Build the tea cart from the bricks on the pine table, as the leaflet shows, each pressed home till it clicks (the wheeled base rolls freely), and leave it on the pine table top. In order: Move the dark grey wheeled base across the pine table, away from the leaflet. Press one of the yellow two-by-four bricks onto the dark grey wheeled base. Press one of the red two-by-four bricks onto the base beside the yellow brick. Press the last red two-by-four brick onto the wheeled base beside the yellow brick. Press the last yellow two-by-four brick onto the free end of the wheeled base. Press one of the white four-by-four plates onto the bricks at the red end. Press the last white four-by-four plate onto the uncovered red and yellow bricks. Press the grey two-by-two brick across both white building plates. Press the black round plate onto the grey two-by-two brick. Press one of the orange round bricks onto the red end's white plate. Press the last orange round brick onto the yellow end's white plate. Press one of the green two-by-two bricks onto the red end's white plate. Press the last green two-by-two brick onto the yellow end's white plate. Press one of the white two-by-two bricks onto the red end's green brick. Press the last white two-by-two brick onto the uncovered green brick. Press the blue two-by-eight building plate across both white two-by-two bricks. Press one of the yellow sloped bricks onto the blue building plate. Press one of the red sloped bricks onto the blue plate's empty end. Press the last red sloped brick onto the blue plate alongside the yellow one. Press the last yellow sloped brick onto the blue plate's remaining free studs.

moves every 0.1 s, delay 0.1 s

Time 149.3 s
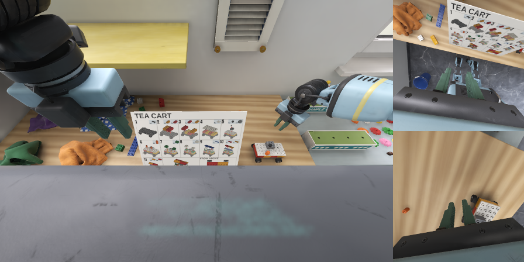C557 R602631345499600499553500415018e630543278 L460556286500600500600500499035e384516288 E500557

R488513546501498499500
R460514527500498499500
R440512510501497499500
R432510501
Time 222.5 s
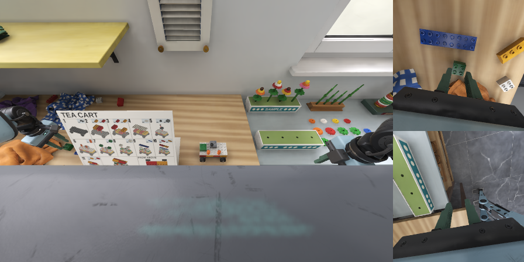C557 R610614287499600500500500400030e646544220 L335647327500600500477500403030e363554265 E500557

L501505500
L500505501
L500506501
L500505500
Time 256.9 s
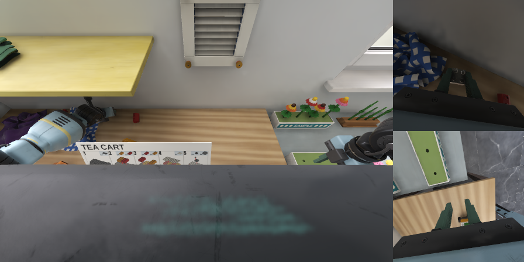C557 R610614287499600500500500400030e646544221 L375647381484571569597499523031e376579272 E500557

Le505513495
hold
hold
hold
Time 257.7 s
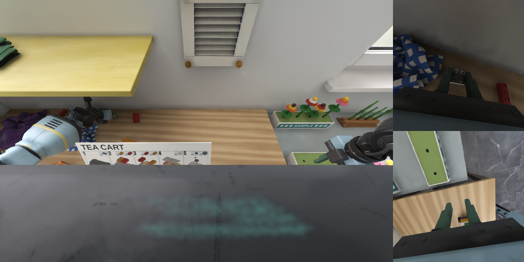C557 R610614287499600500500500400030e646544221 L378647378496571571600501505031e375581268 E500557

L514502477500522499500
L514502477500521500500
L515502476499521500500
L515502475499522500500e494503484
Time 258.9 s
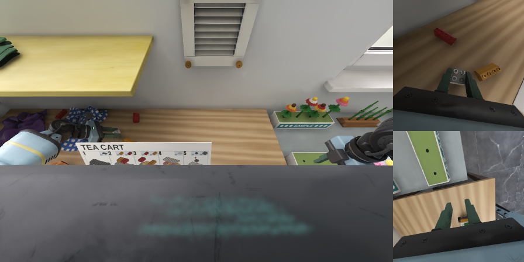C557 R610614287499600500500500400030e646544221 L396649347559570539555500417031e368581253 E500557

L500510500500500500500
L500506500
hold
hold
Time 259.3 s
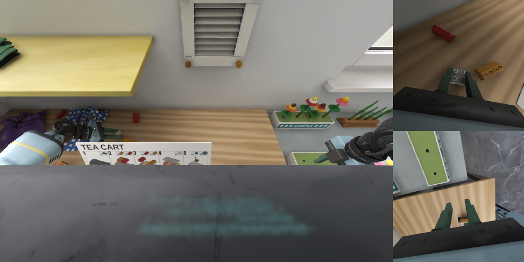C557 R610614287499600500500500400030e646544221 L396652347560570539555500416031e369582255 E500557

L500500500500500500500
hold
hold
hold
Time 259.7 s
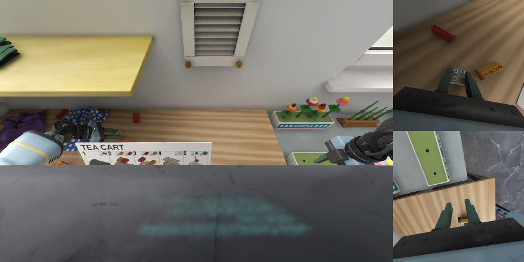C557 R610614287499600500500500400030e646544221 L396652346560570539555500416031e369582254 E500557

L500500500500500500513
hold
hold
hold
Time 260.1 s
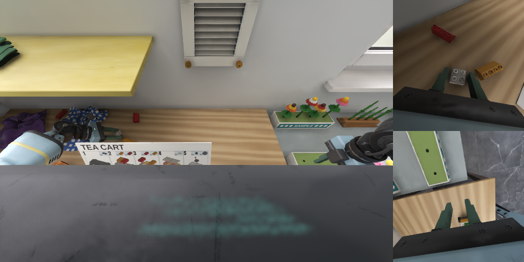C557 R610614287499600500500500400030e646544221 L396652346560570539555500416044e369582254 E500557

hold
L500501500
hold
L500499500
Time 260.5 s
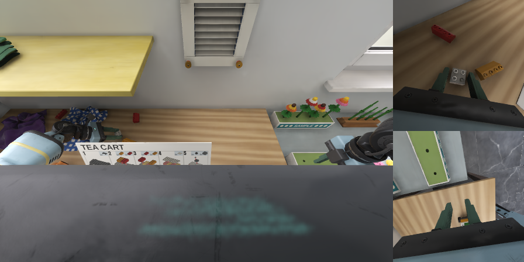C557 R610614287499600500500500400030e646544221 L396652346560570539555500416044e369582254 E500557

L500496500
L500494500
L500494500
L500494500
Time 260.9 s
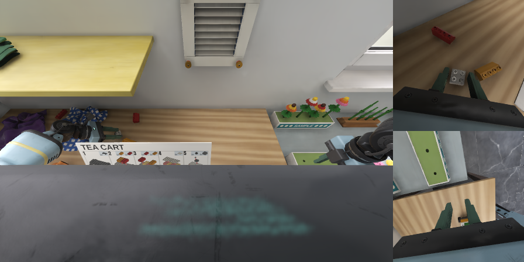C557 R610614287499600500500500400030e646544221 L396650346560570539555500416044e369582254 E500557

L500494500
L500494500
L501494500
L501494501
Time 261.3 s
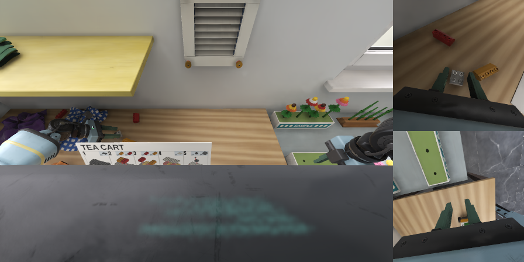C557 R610614287499600500500500400030e646544221 L396648346560570539555500416044e368580253 E500557

L501494501499500502500
L500496500494500508500
L499498499490500515500
L499499499486500521500
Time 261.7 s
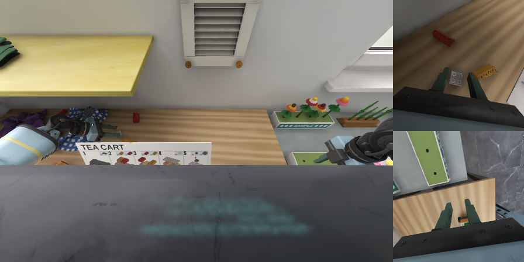C557 R610614287499600500500500400030e646544221 L396646347554577535555500416044e367578254 E500557

L498500498484500524500
L497500499483500526500
L497501499483500526500
L497500499485500523500
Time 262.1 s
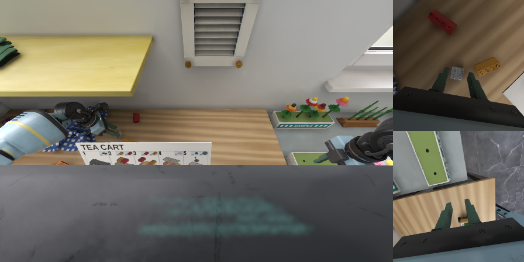C557 R610614287499600500500500400030e646544221 L396646346523596514554500416044e368573263 E500557

L497500499488500519500
L498500499493500511500
hold
hold
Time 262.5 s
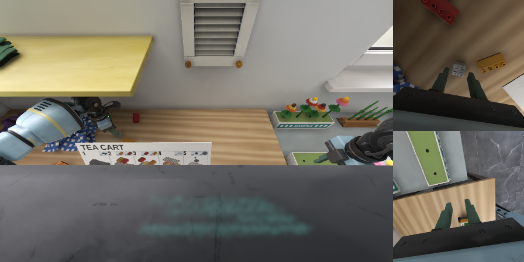C557 R610614287499600500500500400030e646544220 L394646346500600500554500416044e374573272 E500557

hold
hold
hold
hold
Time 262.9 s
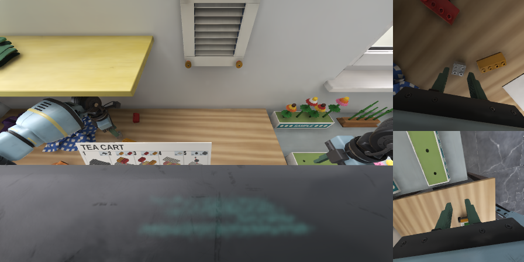C557 R610614287499600500500500400030e646544221 L395646346500600500554500416044e374573273 E500557

L501506500500500500486
L501511500
L501512500
L500508500
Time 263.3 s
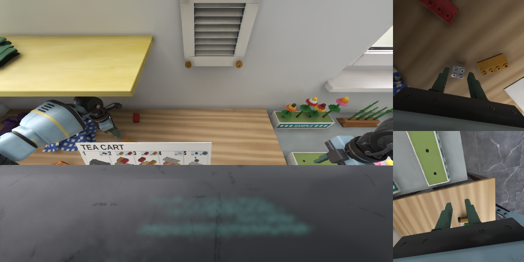C557 R610614287499600500500500400030e646544221 L395649346500600500554500416044e374574273 E500557

hold
L500501500
hold
hold
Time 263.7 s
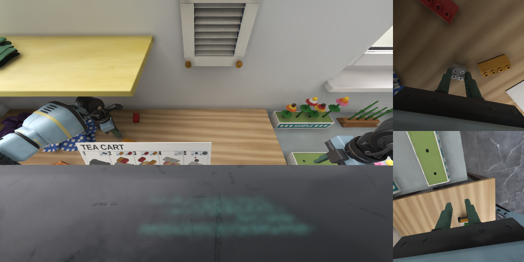C557 R610614287499600500500500400030e646544221 L395650346500600500554500416030e375575273 E500557

hold
hold
L500501500500500500480
hold
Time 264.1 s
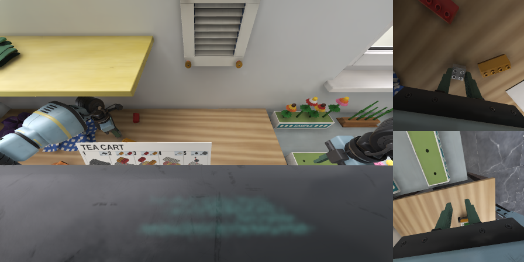C557 R610614287499600500500500400030e646544221 L395650346500600500554500416030e375575273 E500557

hold
hold
hold
hold
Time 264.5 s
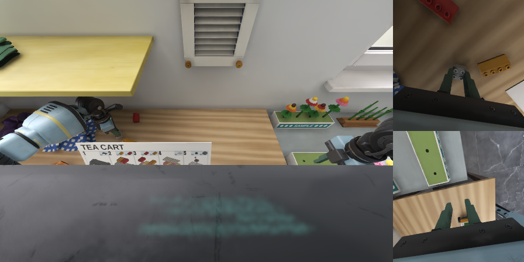C557 R610614287499600500500500400030e646544221 L395650346500600500554500416024e375575273 E500557

L500498500
L500491500
L499483492502501500500
L497481476505502500500
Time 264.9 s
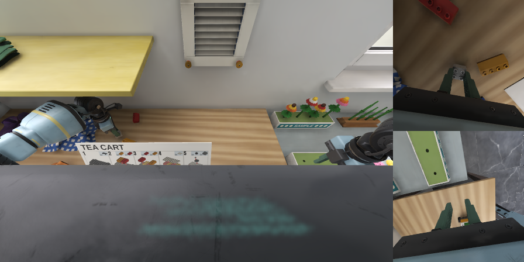C557 R610614287499600500500500400030e646544220 L395647345500600501554501416025e375574273 E500557

L492483462507503500500
L486483457507503499500
L480483456506503497500
L476482458504502496500
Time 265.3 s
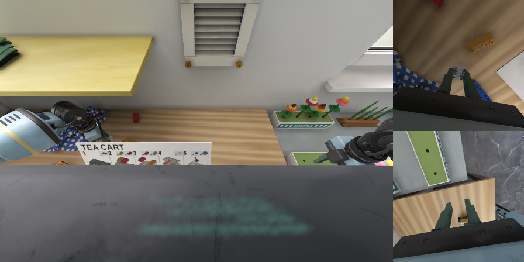C557 R610614287499600500500500400030e646544221 L391640330501599511551509414025e363566258 E500557

L473482459502501495500
L471483460501500494500
L473484458500499494500
L478486455498498493500
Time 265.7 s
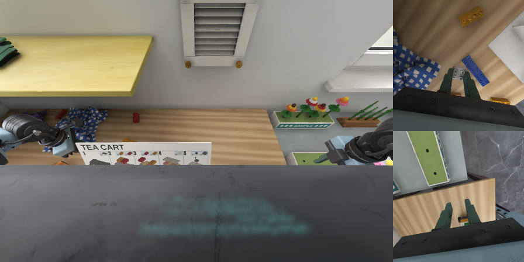C557 R610614287499600500500500400030e646544221 L379632312508599514551508414025e355548239 E500557

L486485453497498494500
L496482452496499496500
L507476456495502499500e507465474
L517469465494504502500e507472477
